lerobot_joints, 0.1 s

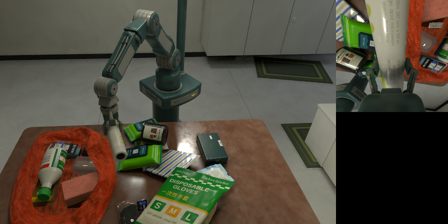R joints 61 35 83 5 58 -46, 316 -509 195, 10 -2 -100, -31 -95 -1, 50. Base. Camera 1132 -859 943, -63 49 -60, 61 79 1
{"j1.pos": 61.3, "j2.pos": 35.4, "j3.pos": 83.0, "j4.pos": 5.0, "j5.pos": 57.9, "j6.pos": -45.5, "grip.pos": 72, "forward.pos": 0.0, "left.pos": 0.0, "turn_left.pos": 0.0}

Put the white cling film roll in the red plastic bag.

{"j1.pos": 64.4, "j2.pos": 42.1, "j3.pos": 71.6, "j4.pos": 6.5, "j5.pos": 61.5, "j6.pos": -50.0, "grip.pos": 63, "forward.pos": 0.0, "left.pos": 0.0, "turn_left.pos": 0.0}
